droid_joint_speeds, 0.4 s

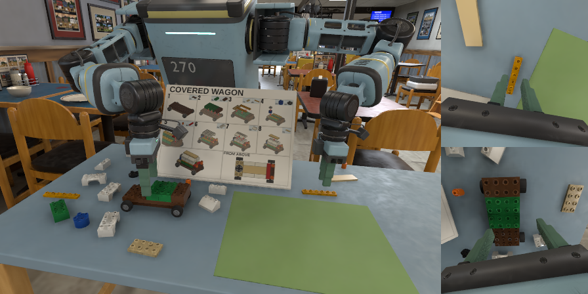R joints 96 3 -86 74 -110 87 138, 501 43 80, 0 1 -100, 92 39 0, 82. L joints 109 99 -119 128 -114 61 -41, 269 457 50, 1 0 -100, 97 25 1, 26. Torso joints 414. Base. Camera 982 383 401, -88 -29 -37, -32 95 2

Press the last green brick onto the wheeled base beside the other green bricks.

[0.06, 0.46, -0.01, -0.02, 0.11, -0.11, -1.16, 0.26, 0.00, 0.00, 0.00, 0.00, 0.00, 0.00, 0.00, 0.76, 0.000, 0.000, 0.000, 0.000]
